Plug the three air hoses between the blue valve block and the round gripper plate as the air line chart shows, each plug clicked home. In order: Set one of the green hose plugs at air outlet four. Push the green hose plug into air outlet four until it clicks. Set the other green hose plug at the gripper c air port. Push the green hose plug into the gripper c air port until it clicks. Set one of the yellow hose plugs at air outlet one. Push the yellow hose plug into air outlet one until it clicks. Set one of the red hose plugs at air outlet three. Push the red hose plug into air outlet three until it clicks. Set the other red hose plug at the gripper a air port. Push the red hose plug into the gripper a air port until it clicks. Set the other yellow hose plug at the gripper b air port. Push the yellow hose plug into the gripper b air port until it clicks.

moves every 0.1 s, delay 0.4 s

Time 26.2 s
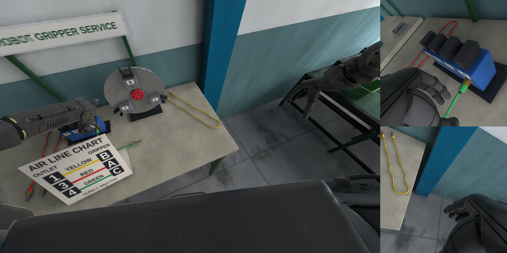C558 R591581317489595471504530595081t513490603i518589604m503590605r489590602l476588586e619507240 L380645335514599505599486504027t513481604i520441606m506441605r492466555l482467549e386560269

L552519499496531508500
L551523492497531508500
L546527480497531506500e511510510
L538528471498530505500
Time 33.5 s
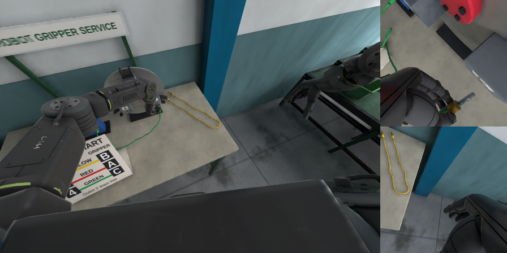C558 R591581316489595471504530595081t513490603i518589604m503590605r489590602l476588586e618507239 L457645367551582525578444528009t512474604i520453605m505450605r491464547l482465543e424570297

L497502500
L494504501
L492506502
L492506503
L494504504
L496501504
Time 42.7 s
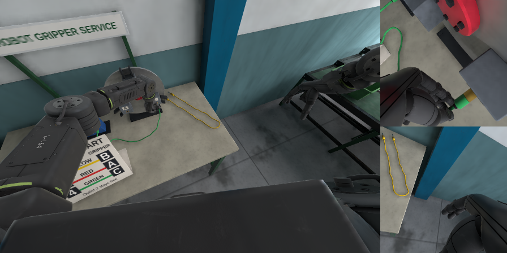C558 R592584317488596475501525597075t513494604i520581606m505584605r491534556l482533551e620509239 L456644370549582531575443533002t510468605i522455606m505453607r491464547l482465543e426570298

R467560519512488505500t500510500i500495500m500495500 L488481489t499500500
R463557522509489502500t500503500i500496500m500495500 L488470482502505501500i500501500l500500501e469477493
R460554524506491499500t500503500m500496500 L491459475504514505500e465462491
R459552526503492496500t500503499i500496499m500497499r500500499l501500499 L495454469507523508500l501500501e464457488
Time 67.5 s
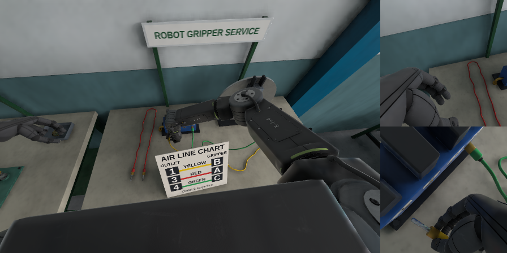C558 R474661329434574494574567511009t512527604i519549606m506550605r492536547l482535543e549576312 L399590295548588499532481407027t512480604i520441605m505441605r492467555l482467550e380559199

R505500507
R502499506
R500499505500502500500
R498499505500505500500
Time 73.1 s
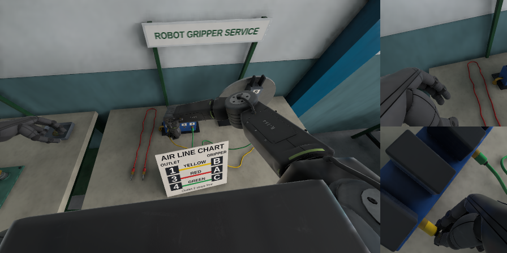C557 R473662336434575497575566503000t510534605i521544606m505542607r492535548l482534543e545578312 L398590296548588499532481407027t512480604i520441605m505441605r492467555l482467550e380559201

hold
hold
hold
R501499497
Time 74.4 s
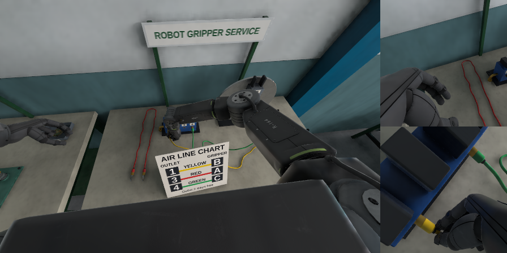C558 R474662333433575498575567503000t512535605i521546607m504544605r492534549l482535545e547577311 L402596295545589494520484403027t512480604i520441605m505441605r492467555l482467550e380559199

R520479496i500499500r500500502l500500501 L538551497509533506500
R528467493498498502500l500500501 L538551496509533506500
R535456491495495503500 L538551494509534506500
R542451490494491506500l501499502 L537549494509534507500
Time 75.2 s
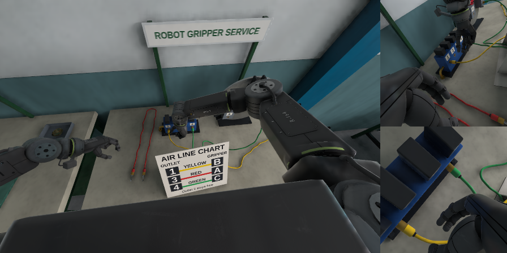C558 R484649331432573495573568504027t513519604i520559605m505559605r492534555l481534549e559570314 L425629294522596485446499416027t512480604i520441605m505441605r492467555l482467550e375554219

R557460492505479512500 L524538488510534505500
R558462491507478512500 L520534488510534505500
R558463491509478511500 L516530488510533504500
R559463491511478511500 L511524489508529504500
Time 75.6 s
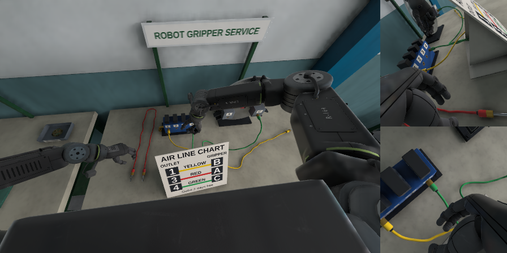C558 R500634328427565480564576514027t513519604i520559605m505559605r492534555l482533550e581561311 L435645292510599489418502443027t512480604i520441605m505441605r492467555l482467550e375557236

R559463491512479511500 L507518491507524503500
R558463490514479510500 L504510494505515502500
R558463489515480509500 L501504496502508501500
R557462489517480508500 L500501498
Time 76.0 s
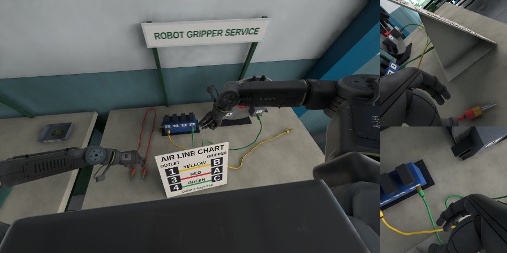C558 R519621325425558468547581535027t513519604i520559605m505559605r492534555l482533550e603556299 L441657288502600498402502478027t512480604i520441605m505441605r492467555l482467550e377563247

R557462488518482507500
R556461487520484506500
R555460485521486504500
R547463486519489503500
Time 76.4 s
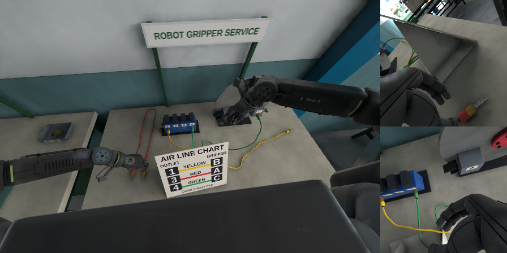C558 R538609322427556460528577557027t513519604i520559605m505559605r492534555l482533550e620552281 L442661287500600503400500496027t512480604i520441605m505441605r492467555l482467550e379566250

R538469487516493502500
R524480491511496501500
hold
hold
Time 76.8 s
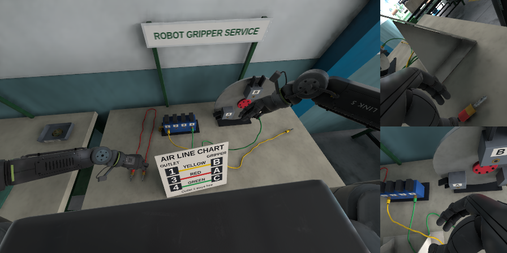C558 R557596318431561461512563577027t513519604i520559606m505559605r492534555l482533550e630551259 L442661287500600502400500496027t512480604i520441605m505441605r492467555l482467550e379567251

hold
hold
hold
hold
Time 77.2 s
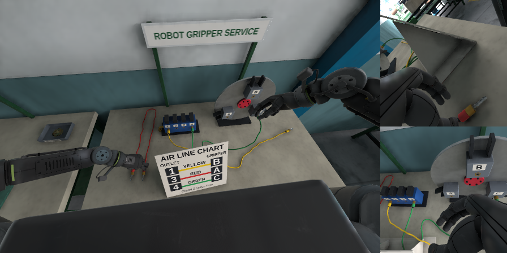C558 R565590316432565466508553584027t513519604i520559606m505559605r492534555l482533550e632550246 L442661287500600502400500496027t512480604i520441605m505441605r492467555l482467550e379567251

hold
L499500499
R500499499
hold
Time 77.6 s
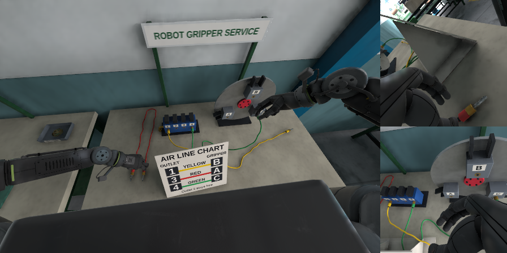C558 R565590315432565465508553584027t513519604i520559606m505559605r492534555l482533550e632550245 L442661287500600502400500496027t512480604i520441605m505441605r492467555l482467550e379567251

hold
hold
L500515497499500500500
L500529495498500500500
L500534495498500500500
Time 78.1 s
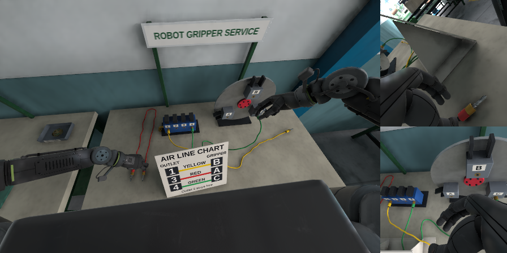C558 R565590315432565465508553584027t513519604i520559606m505559605r492534555l482533550e632550245 L442661287500600502400500496027t512480604i520441605m505441605r492467555l482467550e379567251

L500528497
L499518498
L499510499
L500505499
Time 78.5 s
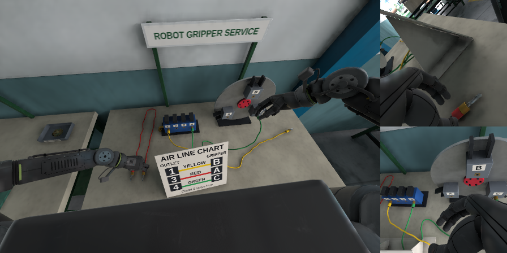C558 R565590316432565465508553584027t513519604i520559606m505559605r492534555l482533550e632550245 L442667287500600501400500496027t512480604i520441605m505441605r492467555l482467550e380569252

L500502499e501500504
hold
hold
hold
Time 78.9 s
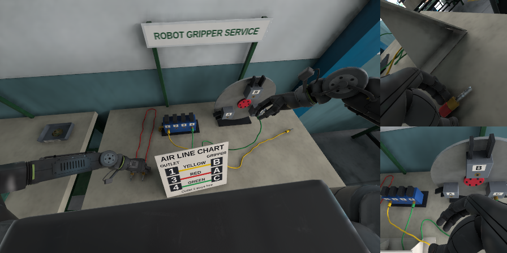C558 R565590315432565465508553584027t513519604i520559606m505559605r492534555l482533550e632550245 L441673286500600500400500496027t512480604i520441605m505441605r492467555l482467550e382574254

hold
R499499498 Lt500496500i500504500m500504500
hold
Li500505500m500504500
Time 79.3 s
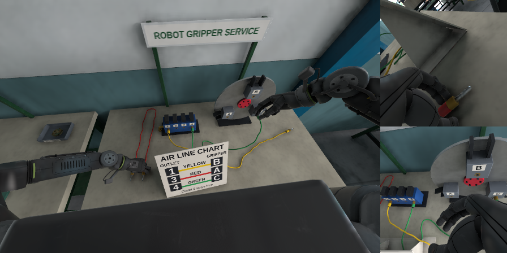C558 R565590315432565465508553584027t513519604i520559606m505559605r492534555l482533550e632550245 L441673286500600500400500496027t512480604i520441605m505441605r492467555l482467550e382573255

Lt500497500i500505500m500504500
Lt500497500i500505500m500504500
Li500505500m500504500
Lt500497500i500505500m500505500
Lt500499500i500505500m500505500
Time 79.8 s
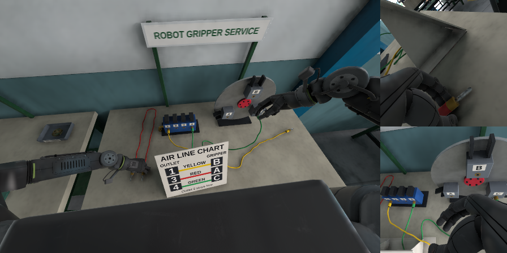C558 R565590315432565465508553584027t513519604i520559606m505559605r492534555l482533550e632550245 L441673286500600500400500496019t513477604i520445605m505445605r492467555l482467550e382573255

Li500501500m500500499
Lt501491497i499503498m500502498r500499499l500500499
Lt502483494i499506497m500505497r500500498l500500498
Lt502479492i498509496m499509496r500500497l501500498
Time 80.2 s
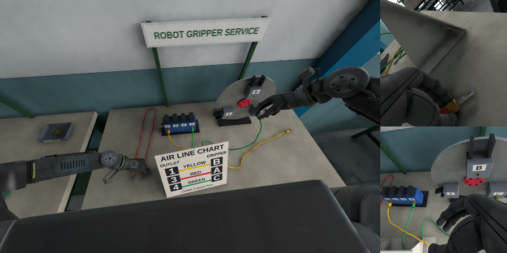C558 R565590315432565465508553584027t513519604i520559606m505559605r492534555l482533550e632550245 L441673286500600500400500496012t513475604i520450606m505450605r492467555l482467550e382573255

Lt502481493i498510496l501500498
Lt502482494i498511496r500500498l501500498
Lm500509496r500500498
Lr500500498l500500498
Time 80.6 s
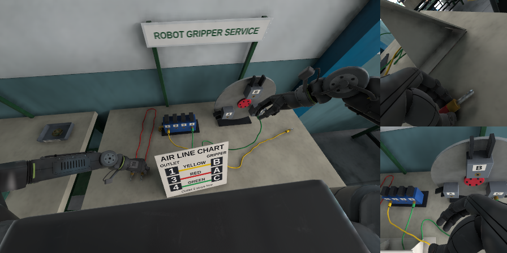C558 R565590315432565465508553584027t513519604i520559606m505559605r492534555l482533550e632550245 L441673286500600500400500496010t513473604i520451605m505450605r492466554l482467549e382573255

Lr500500498
hold
L500499499i498510496r500500498l500499498
L500497499
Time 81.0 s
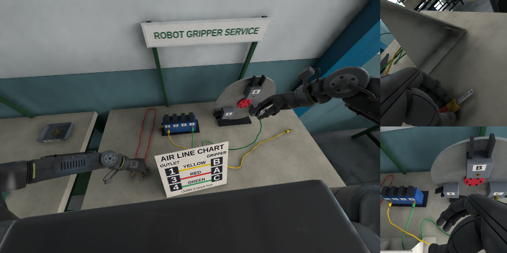C558 R565590315432565465508553584027t513519604i520559606m505559605r492534555l482533550e632550245 L441673286500600500400500496009t513473604i520451605m505450604r492467551l482467546e382573255

L500493499
L500488499
L499481501500498500500r500499499l500499499
L496470508499489501500
L493460517498479501500
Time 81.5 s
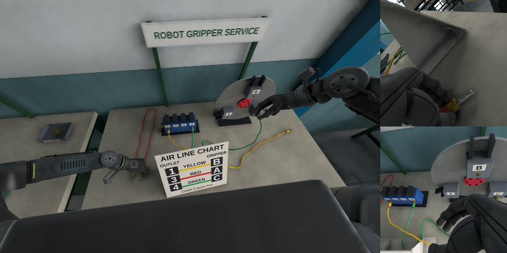C558 R565590315432565465508553584027t513519604i520559606m505559605r492534555l482533550e632550245 L441673286500600500400500496009t513473604i519451605m505450604r492467549l482466544e382573255

L493457523497470502500
L495459525496466502500r500499499
L498463525495465503500
L501467525495465503500
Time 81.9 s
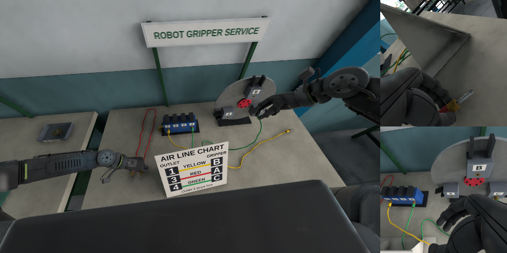C558 R565590315432565465508553584027t513519604i520559606m505559605r492534555l482533550e632550245 L441667287499600500400499492009t513473604i519451605m505450605r492466548l482465543e380570253

L504470525495465503500
L505473524495464502500t502481493r499499500
L507475524495464502500
L510477523494464502500
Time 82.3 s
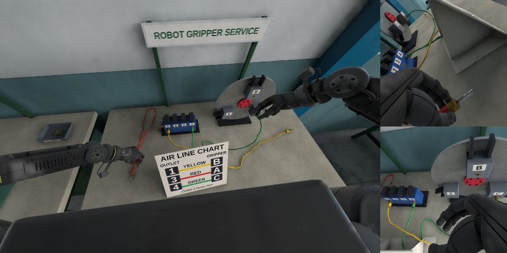C558 R565590315432565465507553584027t513519604i520559606m505559605r492534555l482533550e632550245 L439653295497600495409495458009t513473604i519451605m505450605r492465547l482465543e377561249

L512480522494464501500
L514483521493464501500
L516485520493464500500
L519487519492465500500
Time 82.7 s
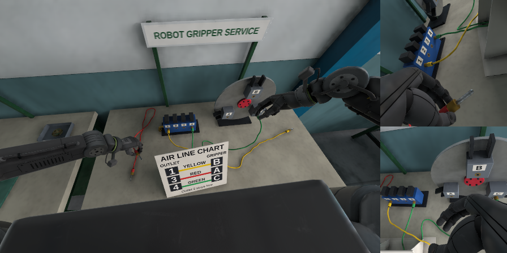C558 R565590315432565465508553584027t513519604i520559606m505559605r492534555l482533550e632550245 L441644303497599487433489426009t512473604i519451605m505450605r491464547l482465543e377560249

L521489519492465499500
L522491518492465499500
L524494517492465498500e522506536
L525497516492465498500e524503537
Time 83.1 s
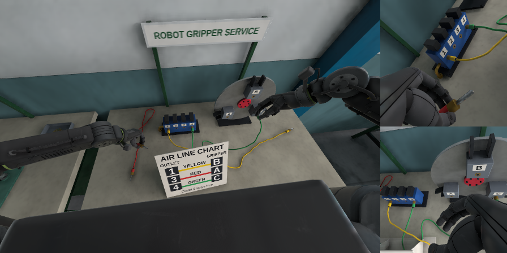C558 R565590315432565465508553584027t513519604i520559606m505559605r492534555l482533550e632550245 L445638310503598479469481407009t512473604i519451605m505450605r491464547l482465543e380562256

L527499515492466497500
L529501515492466496500e528506534
L531504514493466495500e529501534
L532506513493466494500e532495535
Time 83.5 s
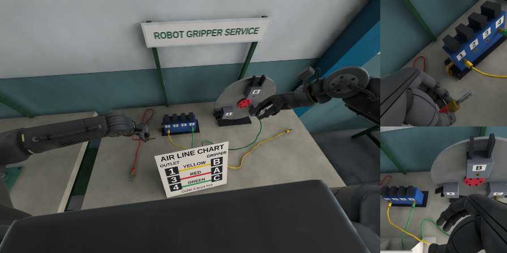C558 R565590315432565465508553584027t513519604i520559606m505559605r492534555l482533550e632550245 L453635316514595473507471404009t512473604i519451605m505450605r491464547l482465543e386565267

L534509511493465494500e534494534
L535512511493465493500e536494532
L536516510493465493500e538496530
L537519509494466492500e536504524
